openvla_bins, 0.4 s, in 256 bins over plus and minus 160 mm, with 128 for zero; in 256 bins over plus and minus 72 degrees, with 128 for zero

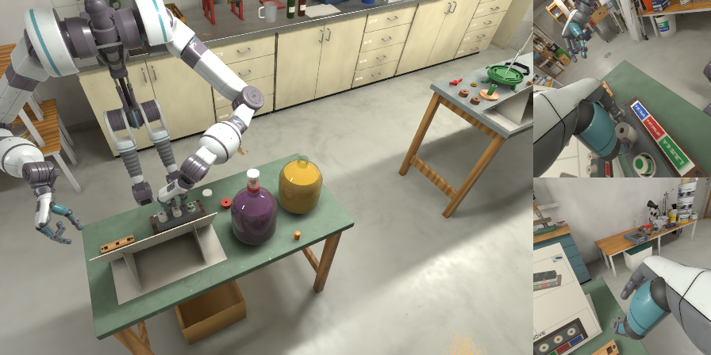R -710 204 1190, 62 66 42, -30 70 -65, 24, tips 21 27 153, 22 89 155, 8 54 93. L -381 130 1357, 1 69 73, 96 -21 20, 15, tips 20 -32 153, 24 -79 155, 9 -55 79. Base. Camera 1185, 1 -68 -74

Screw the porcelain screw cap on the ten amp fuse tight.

128 128 128 128 128 128 52 128 128 128 128 128 128 128 128 128 127 127 128 128 167 172 1 129 129 128 128 128 128 128 127 127 128 128 128
